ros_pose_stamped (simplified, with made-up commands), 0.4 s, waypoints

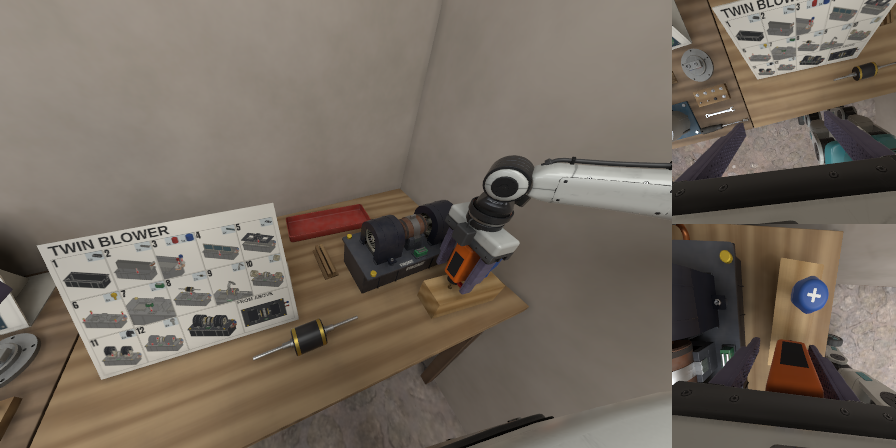R 393 -376 115, 0 0 -100, -100 -2 0, 77. L 329 320 388, 0 0 -100, 0 -100 0, 128. Base. Camera 151 -21 564, 72 -19 -67, -25 -97 0
right_pose: {position: {x: 0.3930, y: -0.3758, z: 0.1154}, orientation: {x: 0.715, y: -0.699, z: -0.001, w: 0.002}}
right_gripper: {position: 0.0772}
left_pose: {position: {x: 0.3287, y: 0.3204, z: 0.3878}, orientation: {x: 1.000, y: 0.001, z: 0.001, w: 0.000}}
left_gripper: {position: 0.1280}
base: {forward: 0.0000, left: 0.0000, turn_left: 0.000}

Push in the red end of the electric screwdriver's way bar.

right_pose: {position: {x: 0.3981, y: -0.3763, z: 0.1191}, orientation: {x: 0.715, y: -0.699, z: 0.000, w: 0.001}}
right_gripper: {position: 0.0727}
left_pose: {position: {x: 0.3289, y: 0.3204, z: 0.3878}, orientation: {x: 1.000, y: 0.001, z: 0.000, w: 0.000}}
base: {forward: 0.0000, left: 0.0000, turn_left: 0.001}
